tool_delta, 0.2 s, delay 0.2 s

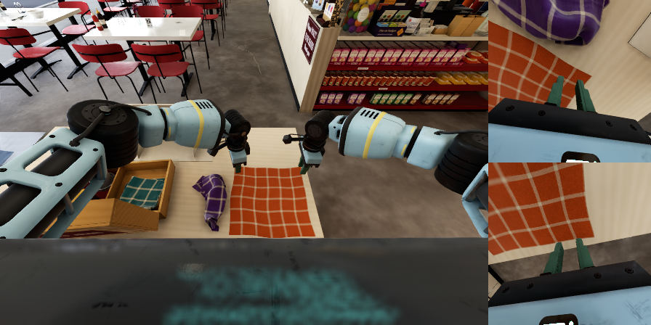R 225 552 412, -1 100 -1, 1 1 100, 26. L -27 553 418, -1 100 1, -24 -1 97, 24. Base. Head 0 52. Camera 624, 0 78 62, 100 0 0

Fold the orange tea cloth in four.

R498530504499501500500 L493531506500500522500 E499500
